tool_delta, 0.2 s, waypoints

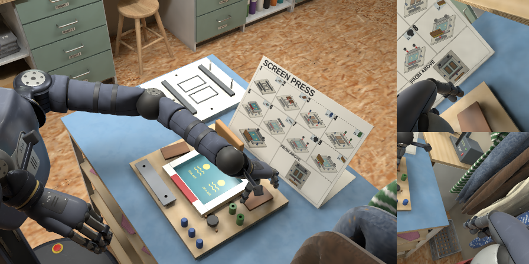R -236 734 425, 0 100 0, 99 0 -15, 96, tips 15 -12 123, 21 106 124, 4 106 125, -13 107 122, -28 104 102. L 184 1014 722, 1 100 0, -86 1 -52, 96, tips 15 11 123, 24 -104 124, 6 -105 125, -10 -40 66, -21 -39 59. Base. Camera 1933, 0 72 69, 100 0 0

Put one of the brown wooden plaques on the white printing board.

R500500500t500500500 L498502509500500500500t500501500m500500500r500500500l500500500 B500500500
